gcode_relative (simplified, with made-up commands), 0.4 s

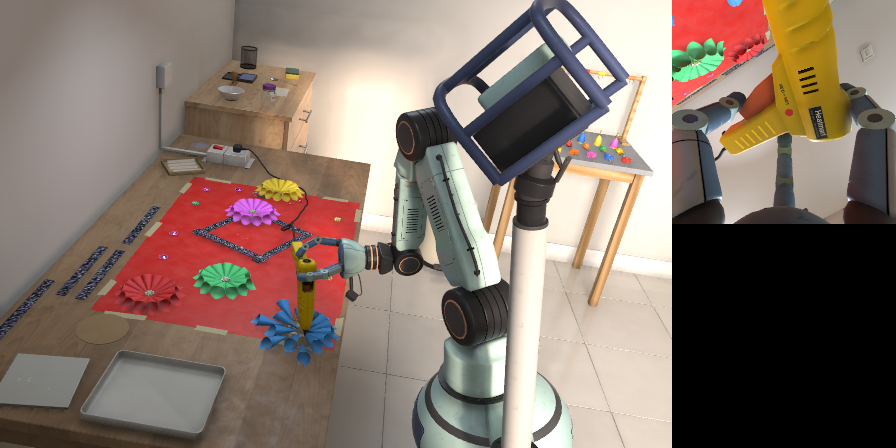R 351 -211 927, 97 21 -12, 0 50 87, 77, tips 0 -55 147, 61 33 148, -13 8 145. Base. Camera 218 1137 1722, 4 -89 -45, -99 -11 13

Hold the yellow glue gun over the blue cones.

G91 G1 X-1.1 Y-3.0 Z1.6 A-1.3 B-1.3 C0.0 S27.6
M100 (thumb) 0.0 26.1 -7.1
M100 (index) -33.3 -20.2 -2.1
M100 (middle) 22.4 -15.4 -17.8
